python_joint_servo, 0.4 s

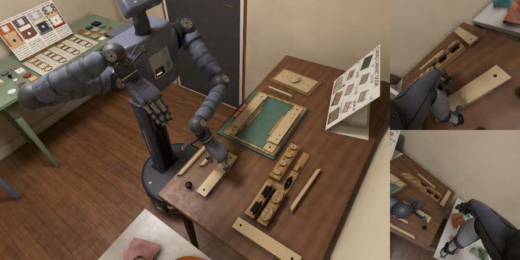R joints -5 110 43 126 102 -81 48, 401 -300 451, 0 0 -100, 100 0 0, 96, tips 15 -12 123, 21 106 124, 4 106 125, -13 107 122, -28 104 102. L joints 54 -8 -77 74 15 -87 75, 527 -152 61, -1 0 -100, -100 -1 1, 36, tips 15 -12 112, 15 -82 114, 6 -43 74, -10 -40 66, -22 -39 59. Torso joints 768. Base. Camera 973 -697 1052, -49 48 -72, 78 62 -11
right.servo_j([-0.081, 1.917, 0.744, 2.198, 1.772, -1.411, 0.844])
right.gripper.move(0.096)
right.move_thumb(0.015, -0.012, 0.123)
right.move_index(0.021, 0.106, 0.124)
right.move_middle(0.004, 0.106, 0.125)
right.move_ring(-0.013, 0.107, 0.122)
right.move_little(-0.028, 0.104, 0.102)
left.servo_j([0.937, -0.143, -1.336, 1.290, 0.261, -1.510, 1.315])
left.gripper.move(0.036)
left.move_thumb(0.015, -0.012, 0.112)
left.move_index(0.015, -0.082, 0.114)
left.move_middle(0.006, -0.043, 0.074)
left.move_ring(-0.010, -0.040, 0.066)
left.move_little(-0.022, -0.039, 0.059)
torso.move(0.768)
base.move(0.000, 0.000, 0.000)

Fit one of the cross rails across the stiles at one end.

right.servo_j([-0.081, 1.913, 0.742, 2.198, 1.771, -1.411, 0.843])
left.servo_j([0.977, -0.164, -1.412, 1.228, 0.310, -1.452, 1.374])
left.move_index(0.016, -0.083, 0.114)
left.move_middle(0.006, -0.043, 0.073)
left.move_little(-0.021, -0.039, 0.059)
